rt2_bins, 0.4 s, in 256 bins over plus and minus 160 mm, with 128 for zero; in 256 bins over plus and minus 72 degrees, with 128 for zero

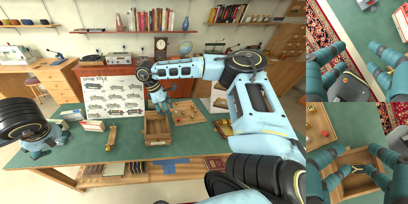R 415 -279 220, -30 -36 -88, -76 64 0, 32, tips 19 -24 131, 19 24 131, -19 18 130, -19 -17 130. L 477 196 220, 39 26 -88, 55 -84 0, 32, tips 19 24 131, 19 -24 131, -19 -24 131, -19 24 131. Base. Head -29 40. Camera 129 -41 580, 67 -37 -64, -48 -88 0

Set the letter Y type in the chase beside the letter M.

0 127 126 128 128 128 128 181 128 128 128 128 128 128 128 128 128 128 128 128 127 126 129 128 128 128 183 128 128 128 128 128 128 128 128 128 128 128 128 136 141 129 128 128
